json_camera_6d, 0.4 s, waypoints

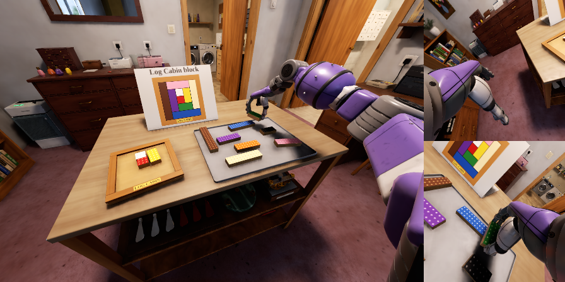R 205 -127 657, 0 79 61, -60 -48 64, 62, tips 15 9 125, 23 86 125, 6 86 125, -10 42 56. L -481 115 63, 0 79 61, 58 49 -65, 96, tips 15 12 123, 21 -106 124, 4 -106 125, -12 -107 122. Base. Head -35 37. Camera 376, 0 -79 -61
{"right": {"position": [0.205, -0.127, 0.657], "rotation": [-0.800, 0.368, -0.474, -0.600, -0.484, 0.637], "gripper": 0.062, "thumb": [0.015, 0.009, 0.125], "index": [0.023, 0.086, 0.125], "middle": [0.006, 0.086, 0.125], "ring": [-0.010, 0.042, 0.056]}, "left": {"position": [-0.481, 0.115, 0.063], "rotation": [0.814, -0.353, 0.461, 0.580, 0.494, -0.647], "gripper": 0.096, "thumb": [0.015, 0.012, 0.123], "index": [0.021, -0.106, 0.124], "middle": [0.004, -0.106, 0.125], "ring": [-0.012, -0.107, 0.122]}, "base": [0.000, 0.000, 0.000], "head": [-0.619, 0.653]}

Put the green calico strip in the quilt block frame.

{"right": {"position": [0.087, -0.087, 0.583], "rotation": [-0.511, 0.515, -0.689, -0.860, -0.306, 0.409], "gripper": 0.047, "thumb": [0.017, 0.039, 0.119], "index": [0.022, 0.069, 0.124], "middle": [0.006, 0.071, 0.122], "ring": [-0.010, 0.041, 0.056]}, "left": {"position": [-0.481, 0.115, 0.063], "rotation": [0.814, -0.353, 0.461, 0.580, 0.495, -0.647], "gripper": 0.096, "thumb": [0.015, 0.012, 0.123], "index": [0.021, -0.106, 0.124], "middle": [0.004, -0.106, 0.125], "ring": [-0.012, -0.107, 0.122]}, "base": [0.000, 0.000, 0.000], "head": [-0.619, 0.653]}
